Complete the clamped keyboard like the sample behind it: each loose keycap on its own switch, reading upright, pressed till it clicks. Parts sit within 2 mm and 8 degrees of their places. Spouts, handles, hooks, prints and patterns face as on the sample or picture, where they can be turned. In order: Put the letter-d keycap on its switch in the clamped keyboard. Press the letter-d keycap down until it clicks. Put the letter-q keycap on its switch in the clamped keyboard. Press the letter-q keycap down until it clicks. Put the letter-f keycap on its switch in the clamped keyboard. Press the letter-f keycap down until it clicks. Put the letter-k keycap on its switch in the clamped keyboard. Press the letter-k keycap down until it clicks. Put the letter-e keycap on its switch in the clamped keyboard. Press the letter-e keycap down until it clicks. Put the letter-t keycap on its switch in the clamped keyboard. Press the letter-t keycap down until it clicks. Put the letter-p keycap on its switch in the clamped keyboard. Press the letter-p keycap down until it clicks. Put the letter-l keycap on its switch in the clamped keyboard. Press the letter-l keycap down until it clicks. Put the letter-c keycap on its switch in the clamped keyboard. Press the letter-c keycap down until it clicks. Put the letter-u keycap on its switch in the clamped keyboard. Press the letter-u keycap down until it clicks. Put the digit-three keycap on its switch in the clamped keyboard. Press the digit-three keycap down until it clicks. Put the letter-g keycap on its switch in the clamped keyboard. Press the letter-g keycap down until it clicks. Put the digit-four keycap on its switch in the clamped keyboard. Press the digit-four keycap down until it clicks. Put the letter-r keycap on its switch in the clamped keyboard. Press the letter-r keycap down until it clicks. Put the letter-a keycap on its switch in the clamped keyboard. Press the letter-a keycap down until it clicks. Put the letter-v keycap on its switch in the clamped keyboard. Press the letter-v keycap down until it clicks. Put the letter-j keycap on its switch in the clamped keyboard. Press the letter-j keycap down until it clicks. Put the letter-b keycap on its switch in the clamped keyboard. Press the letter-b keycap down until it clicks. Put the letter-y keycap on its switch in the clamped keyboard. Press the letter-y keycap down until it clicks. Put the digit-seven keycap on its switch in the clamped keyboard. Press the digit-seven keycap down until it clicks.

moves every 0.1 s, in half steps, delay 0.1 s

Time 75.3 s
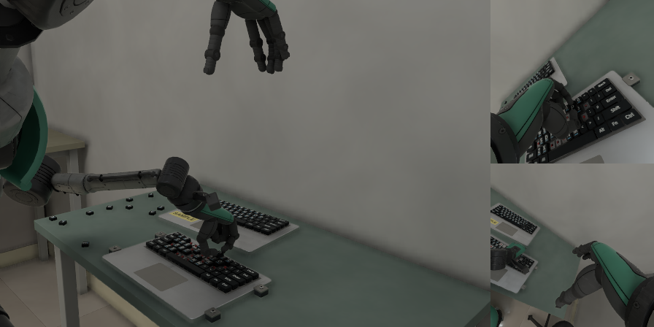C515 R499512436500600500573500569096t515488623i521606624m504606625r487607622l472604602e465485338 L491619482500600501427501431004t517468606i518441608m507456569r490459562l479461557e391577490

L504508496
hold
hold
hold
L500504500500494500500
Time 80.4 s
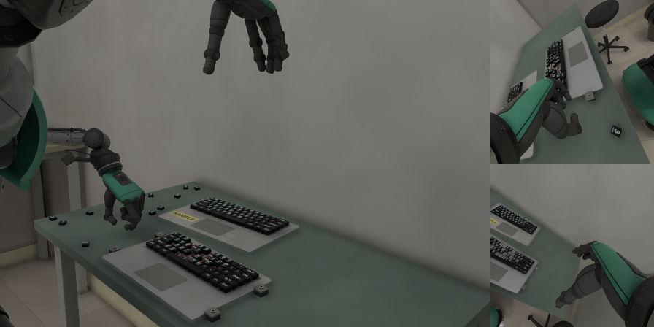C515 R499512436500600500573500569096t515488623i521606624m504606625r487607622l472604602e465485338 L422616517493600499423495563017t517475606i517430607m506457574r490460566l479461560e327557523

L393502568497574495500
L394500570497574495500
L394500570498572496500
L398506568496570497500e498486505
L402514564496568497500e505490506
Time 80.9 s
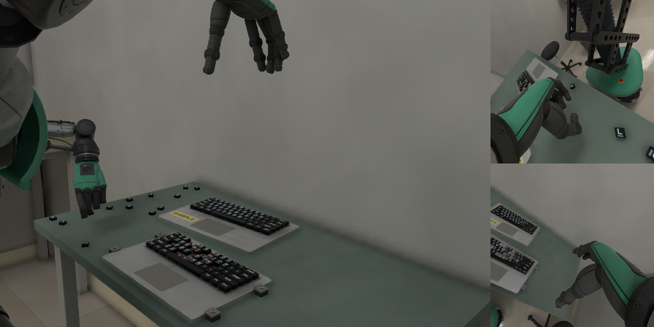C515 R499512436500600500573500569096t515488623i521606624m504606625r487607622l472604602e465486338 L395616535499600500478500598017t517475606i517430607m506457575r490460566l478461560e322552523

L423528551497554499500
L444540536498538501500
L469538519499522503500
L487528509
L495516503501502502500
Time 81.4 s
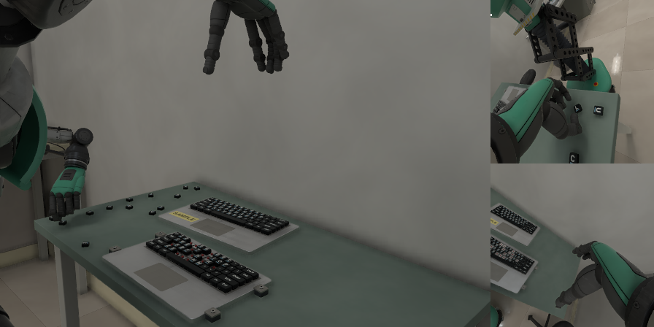C515 R499512436500600500573500569096t515488623i521606624m504606625r487607622l472604602e465485338 L382624543500600498509502600017t517475606i517430607m506457575r490460566l478461560e324554523

hold
hold
hold
L501504497500502500500t501495500i501505500
L500508496
L500508496i500505500
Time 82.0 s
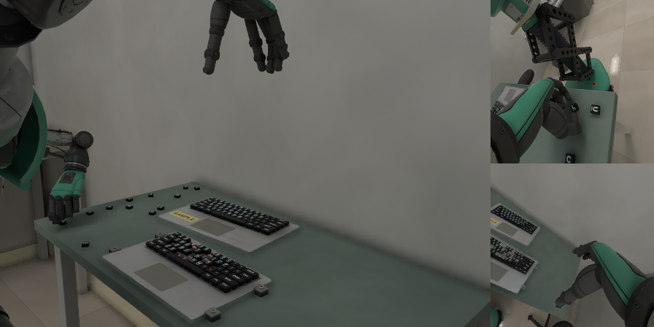C515 R499512436500600500573500569096t515488623i521606624m504606625r487607622l472604602e465485338 L382626543499600498510502599014t517473607i518433607m506457575r490460566l478461560e324554523

Li500505500
Lt500499500i500505500
Lt500499500i501505500
Lt500497500i501505500
Lt500496500i501505500
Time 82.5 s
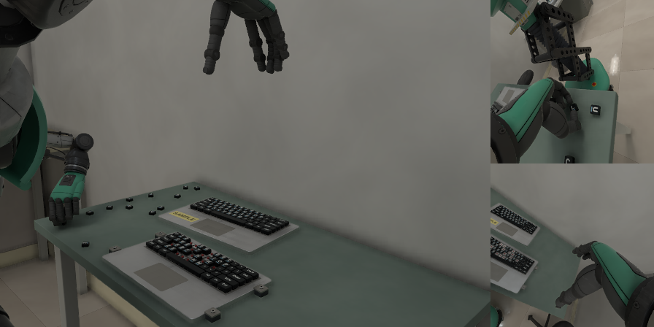C515 R499512436500600500573500569096t515488623i521606624m504606625r487607622l472604602e465485338 L382627543499600498510502599006t518469607i518440608m506457574r490460566l478461560e324555523

Lt500496500i500505500
Lt500500499i500501499m500500499
L500500500t500499498i500502498m500500497r500500498l500500498
L502490499500498500500r500500497
L508474494500494500500t500497499i500503499m500500497l501500497
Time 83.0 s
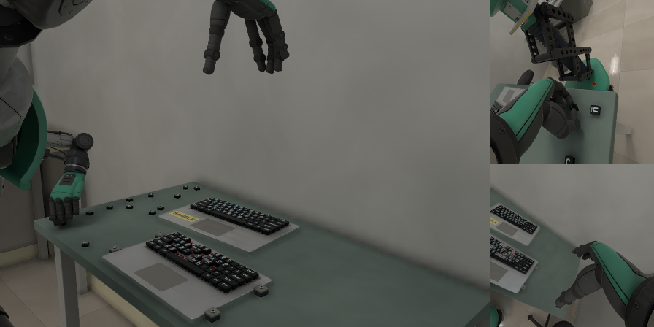C515 R499512436500600500573500569096t515488623i521606624m504606625r487607622l472604602e465485338 L382626542499600498510502600005t517468606i518442608m506457573r490460565l478461559e324554523

L527456482500482500500r500499498l501499498
L549448469500466500500
L574460457500450500500
L593480445500436500500
L603494438499430498500e502506499
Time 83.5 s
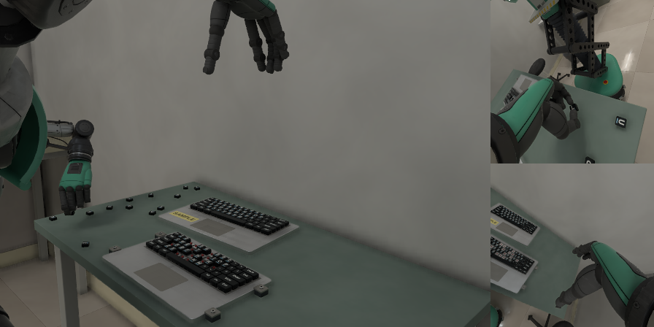C515 R499512436500600500573500569096t515488623i521606624m504606625r487607622l472604602e465485338 L395616535499600499480501598004t517468607i518441608m506457570r490459562l479460556e322553523

L607498436499430498500e504508498
L605500437499428498500e508512498
L605500437499428498500
L607500436501428497500
L607500436501428497500
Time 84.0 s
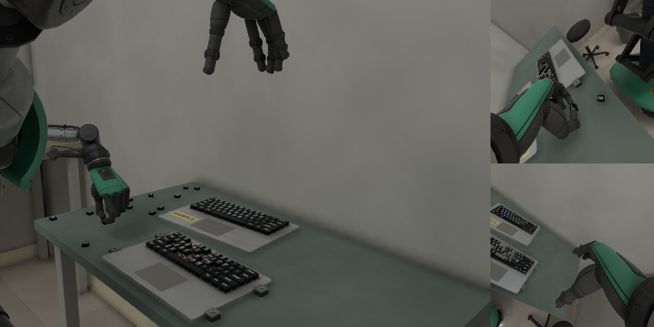C515 R499512436500600500573500569096t515488623i521606624m504606625r487607622l472604602e465485338 L423616518499600498424501565004t517468607i518441608m506457570r490459562l479460556e326557523

L607500436501428497500
L607500436501430497500
L607500436502430499500
L607500436504428498500
L609498437503426496500
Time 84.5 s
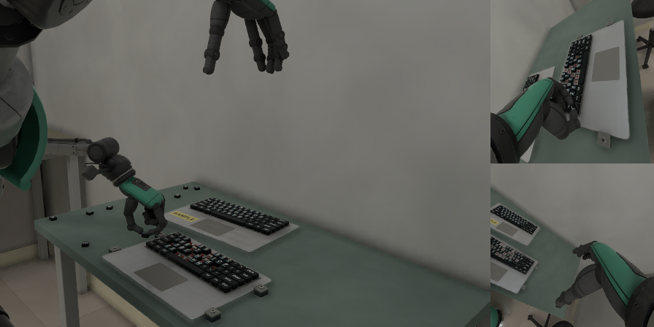C515 R499512436500600500573500569096t515488623i521606624m504606625r487607622l472604602e465485338 L451616501500600499400500506004t517468607i518441608m506457570r490459562l479460556e347569519

L608500438503428496500
L606502439504430498500
L601504442503432501500
L583508448503442501500
L565516459504456500500e587498433
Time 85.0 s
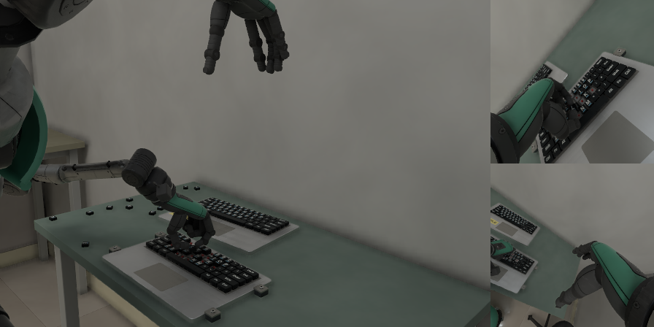C515 R499512436500600500573500569096t515488623i521606624m504606625r487607622l472604602e465485338 L479617485501600499417500445004t517468607i518441608m506457570r490459562l479460556e380579499

L539518476504472498500
L519516488502486499500
L504512496
L502504499
L500500500
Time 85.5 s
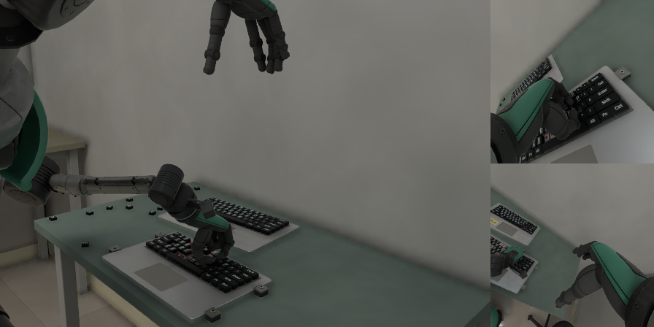C515 R499512436500600500573500569096t515488623i521606624m504606625r487607622l472604602e465486338 L486621480501600501428501431004t517468607i518441608m506457570r490459562l479460556e387578493

hold
hold
L500504500499500498500
L500508500496498497500
L500510500
L500510500
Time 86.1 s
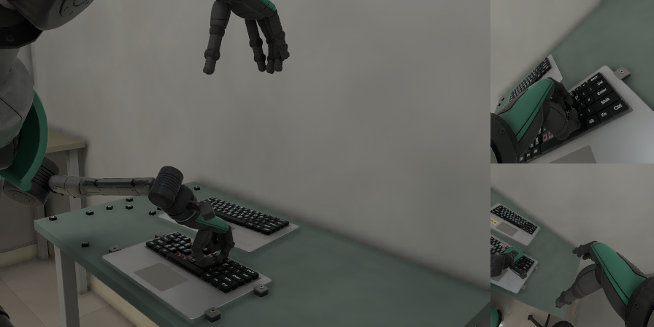C515 R499512436500600500573500569096t515488623i521606624m504606625r487607622l472604602e465486338 L486622480502600500428501430004t517468607i518441608m506457570r490459562l479460556e387579493

L500508500
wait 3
Lt500499499i500502499
L500506500t501500500i500501500
Lt500501500i500499500
Lt500502500i500498500
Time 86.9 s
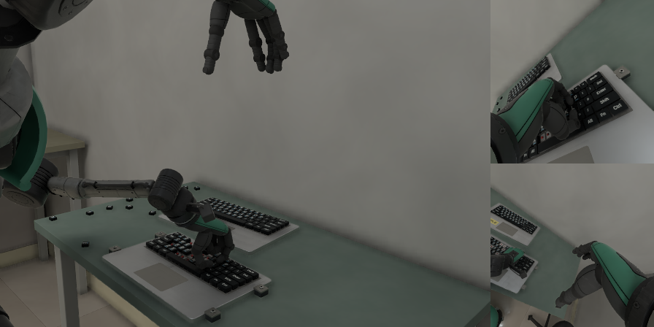C515 R499512436500600500573500569096t515488623i521606624m504606625r487607622l472604602e465486338 L486622480502600500428501430004t517468607i518441608m506457570r490459562l479460556e386579492

L501500502t500503500i500497500
L497492499t500504501i499496501
L488488490496500500500t499510502i498488500m500500502r500500501l500500501
L478490482490500503500t499512500i498486499r500500502l500500502
L473494477488502504500t498511501i498487499m500500502l500501502
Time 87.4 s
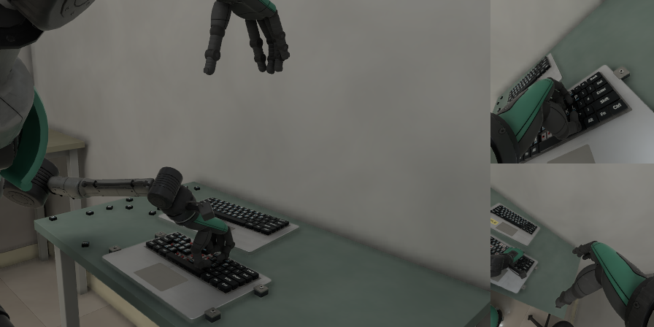C515 R499512436500600500573500569096t515488623i521606624m504606625r487607622l472604602e465486338 L485621479502600497428499430016t517476608i517433608m506457571r490459563l479460557e385580493

L475496477490502503500t499506499m500500502r500500502l500501502
L486498485494500501500
Li500499500
Lr500500501
Lm500500501
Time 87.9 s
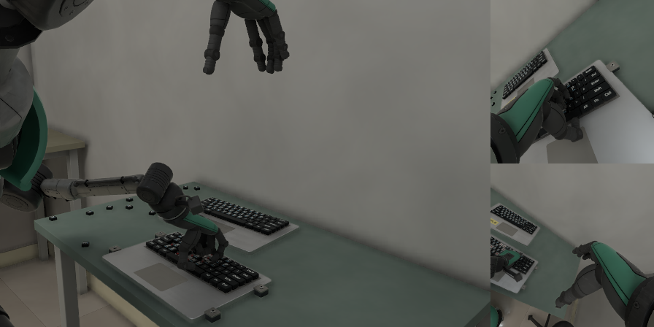C515 R499512436500600500573500569096t515488623i521606624m504606625r487607622l472604602e465486338 L481621475500600491428494431029t516484607i516423607m506457574r490459566l478461559e383582493

L498500501498500501500
L496504497487500502500
L496514496479498502500
L496528496485498501500
L496538496494500501500
L495538494
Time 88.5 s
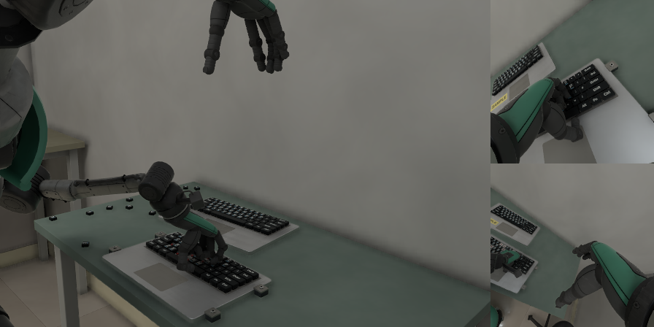C515 R499512436500600500573500569096t515488623i521606624m504606625r487607622l472604602e465485338 L480622474501598481429488431029t516484607i516424605m506457574r490459566l478461559e381583493

Li499498505
Li499498506
Li499498507
L495528494t500498500i499500506
L496506495t501495500i500502505e506492504
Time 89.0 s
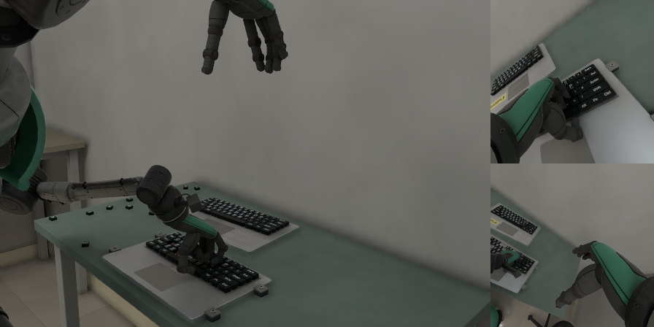C515 R499512436500600500573500569096t515488623i521606624m504606625r487607622l472604602e465486338 L481623475503598482429490431028t516484607i517424603m506457574r490459566l478461559e380584493

L496484497
L494476505t501495500i500504502
L484472517i500505500
L460474540i500504500
L436480560
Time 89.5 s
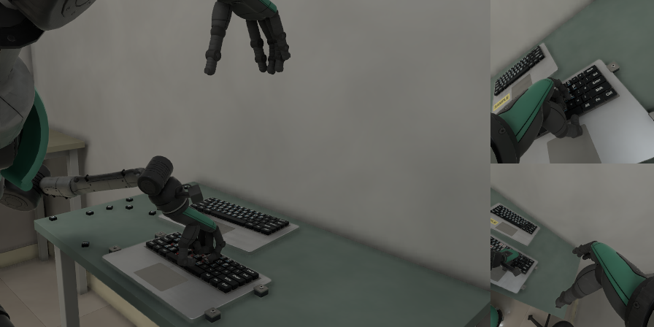C515 R499512436500600500573500569096t515488623i521606624m504606625r487607622l472604602e465485338 L478618477500598481429486431020t517477607i517429608m506457574r490459566l478461559e378582497

L419490580t500499500
L410498589t500500499i501502499m500500499r500500499e402494555
L406500595t500500499i501503499m500500497r500500498l500500498e395486554
L405498596i500501500m500499500r500501500l501500500e393480546
L406500593t500499500i499499500m500500501r500500501e393472537
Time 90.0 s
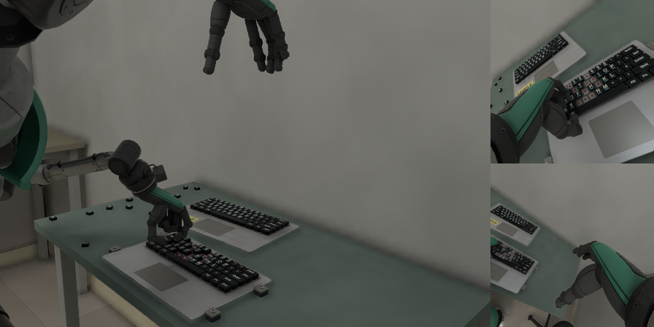C515 R499512436500600500573500569096t515488623i521606624m504606625r487607622l472604602e465486338 L455616500500598480429486431017t517477606i518432607m506457573r490459565l478461558e351580510

L406500593
L406500593501498502500i500499500l500500501
L406500593501490502500
L412498588504462500500
L418498578507432501500
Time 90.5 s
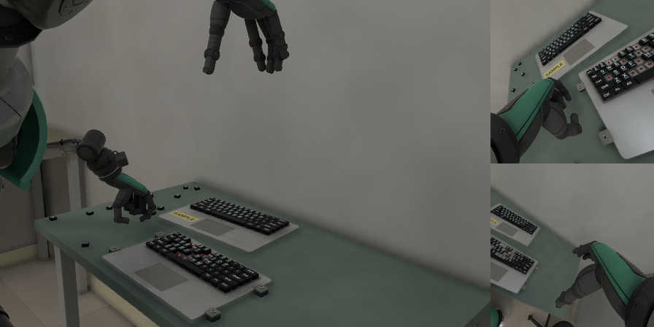C515 R499512436500600500573500569096t515488623i521606624m504606625r487607622l472604602e465485338 L429616525501598481434486427017t517475606i517431607m506457574r490460566l479461560e325570515

L431500563511416504500
L442500555512410505500e506512495
L451500549510406506500e529524495
L454500547508404507500e546532493
L453500545507406510500e556532492
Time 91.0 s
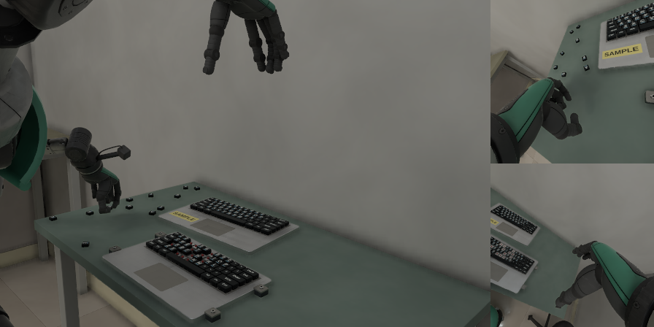C515 R499512436500600500573500569096t515488623i521606624m504606625r487607622l472604602e465486338 L414616540508599492497492400017t517475606i517431607m506457574r490460566l479461560e324571514

L451500546506408513500e559528493
L454504547504414512500e546486522
L455510549503422510500e530430557
L450518553502438508500e514426551
L449532550501460506500e502466521
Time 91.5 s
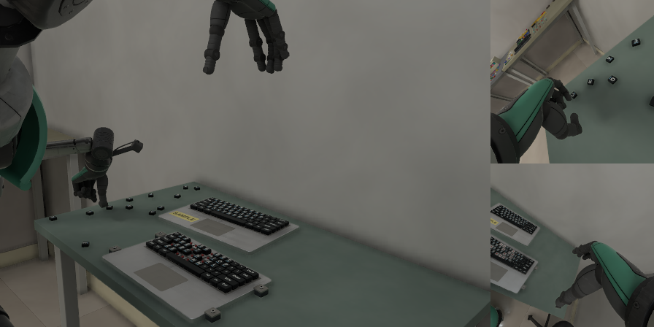C515 R499512436500600500573500569096t515488623i521606624m504606625r487607622l472604602e465485338 L399617555500600501575501433017t517475606i517431607m506457574r490460566l479461560e335565521

L465538533499480503500
L483532515
L496518504
L500508500
hold
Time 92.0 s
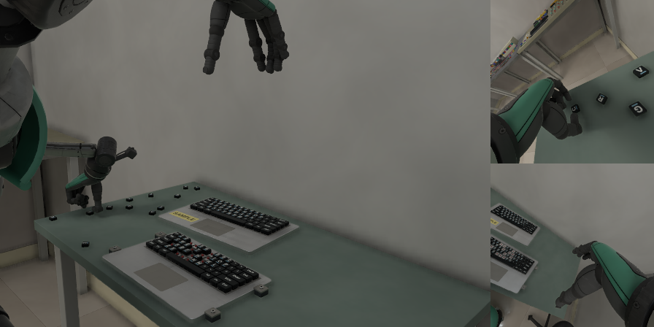C515 R499512436500600500573500569096t515488623i521606624m504606625r487607622l472604602e465485338 L393625562498600501583502444017t517475606i517431607m506457574r490460566l479461560e335565521

hold
L499504498t500497500i500503500
L497508499t501495500i501505500
L498508501
L500504500i500505500
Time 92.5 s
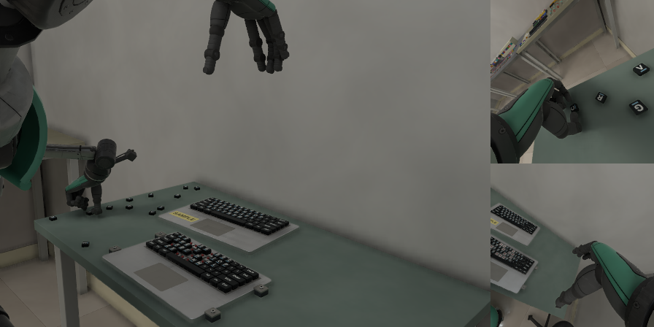C515 R499512436500600500573500569096t515488623i521606624m504606625r487607622l472604602e465485338 L392626562498600501583502444011t517471606i518435608m506457574r490460566l479461560e334566520

Li500505500
Lt500499500i500505500
Lt500498500i501505500
Lt500497500i501505500
Lt500496500i501505500
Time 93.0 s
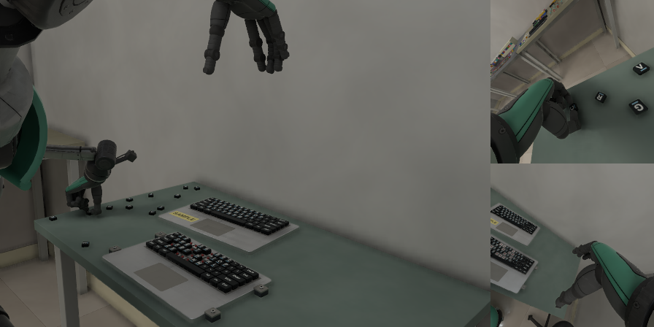C515 R499512436500600500573500569096t515488623i521606624m504606625r487607622l472604602e465485338 L392627561498600501583502444005t518469606i519441608m506457574r490460566l479461560e335566520

Lt500499500i500501500
L500498500t500499499i500502499m500500499r500500499l500500499
L502488499501502502500i500502498m500500497r500500497l500500498
L506474495501508502500t500498499i500503499l500500497
L520458481500526500500m500500497r500500497
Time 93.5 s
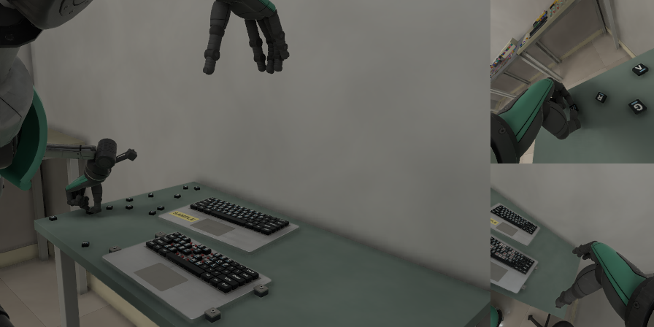C515 R499512436500600500573500569096t515488623i521606624m504606625r487607622l472604602e465485338 L393624561498600501581503442004t518468607i518442608m506457572r490460564l479461558e334565521

L537448466500548500500
L550460453500568500500
L559480444500580500500
L563494442500584500500e485484505
L565500441498586501500e485484505
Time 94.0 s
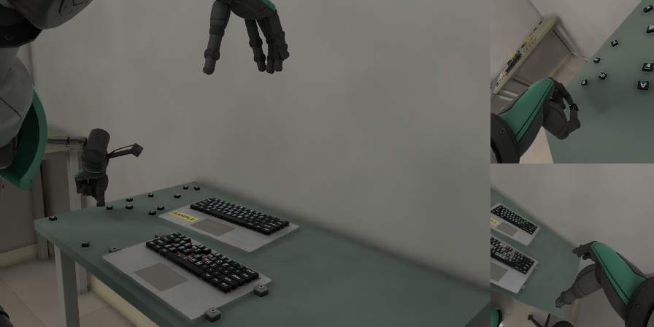C515 R499512436500600500573500569096t515488623i521606624m504606625r487607622l472604602e465485338 L407616549499600502532502405004t518468607i518441609m506457570r490460562l479461557e330561522

L565500441497586499500e486486503
L565500441499586498500i501504498m500499499r500499499l500499499e487488502
L565498441499586498500
L565500441499586498500
L563500442499586498500
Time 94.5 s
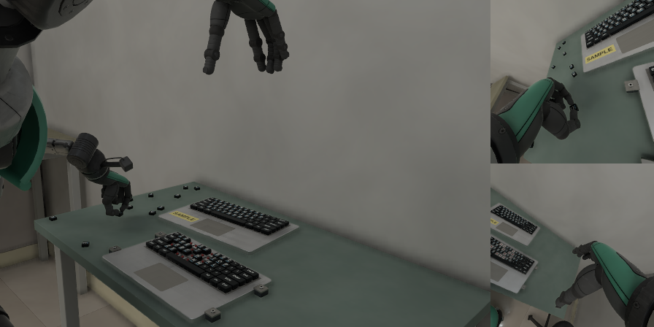C515 R499512436500600500573500569096t515488623i521606624m504606625r487607622l472604602e465485338 L424616532500600502453501412004t518468607i518441609m506456569r490459561l478460556e328558523

L563500442499586498500
L566500443499586498500
L566500443499586498500e529492510
L566500443497586499500
L566498443497584499500
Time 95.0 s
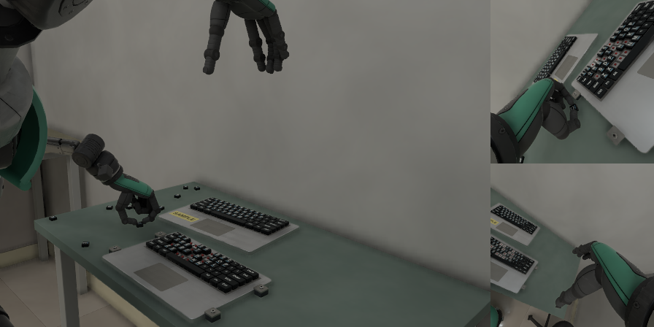C515 R499512436500600500573500569096t515488623i521606624m504606625r487607622l472604602e465485338 L441616517500600501404501472004t518468607i518441609m506456569r490459561l478460556e334557525

L566498443499584498500
L566500443499586498500
L565502446497584499500
L563502447497580499500
L555508453499570498500
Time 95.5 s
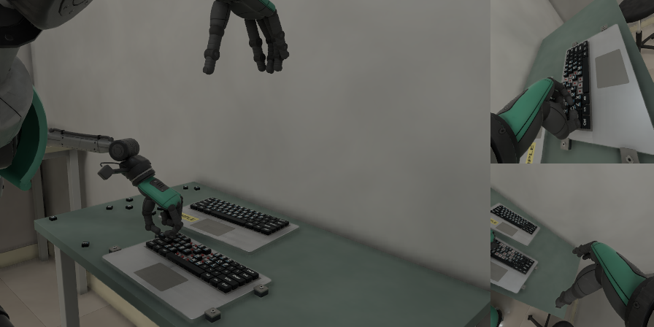C515 R499512436500600500573500569096t515488623i521606624m504606625r487607622l472604602e465485338 L458617502501600499412501548004t518468607i518441609m506456569r490459561l478460556e355558525

L542514464499556498500
L526518476500536500500
L513516487500518500500
L504510496500508500500
hold
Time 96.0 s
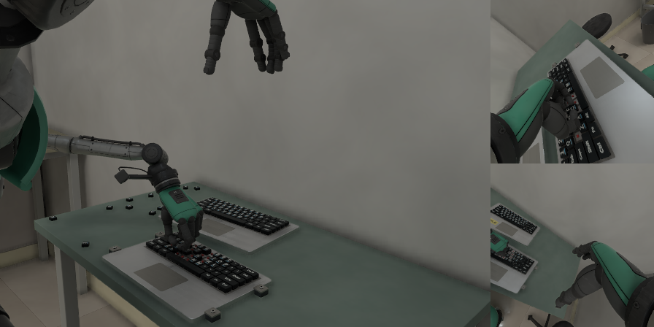C515 R499512436500600500573500569096t515488623i521606624m504606625r487607622l472604602e465485338 L465621496501600499431501572004t518468607i518441609m506456569r490459561l478460556e368561520

hold
L500504500498500501500
L500508500497500504500
L500510500497500504500
L500512500
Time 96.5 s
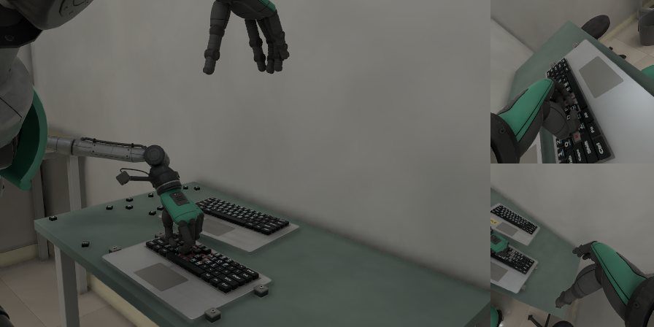C515 R499512436500600500573500569096t515488623i521606624m504606625r487607622l472604602e465486338 L465622495499600497431501572004t518468607i518441609m506456569r490459561l478460556e368562520

hold
L498504501
hold
hold
L500504500t500499500i500502499
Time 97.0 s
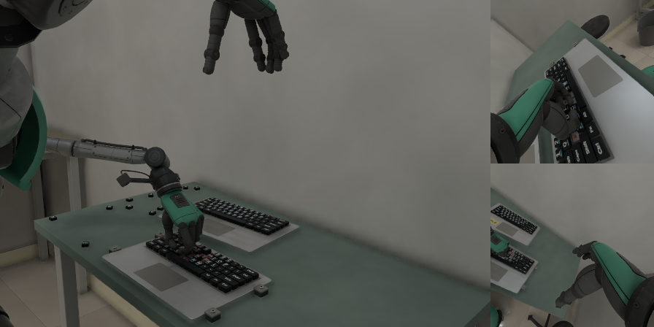C515 R499512436500600500573500569096t515488623i521606624m504606625r487607622l472604602e465486338 L465623495499600497431502572004t518468607i518441609m506456569r490459561l478460556e369562519

L500506500t500500501i500501500
Lt500501500i500499500
Lt500502500i500498500
L500500500t500503500i500497500
L496492502t500504501i500496500
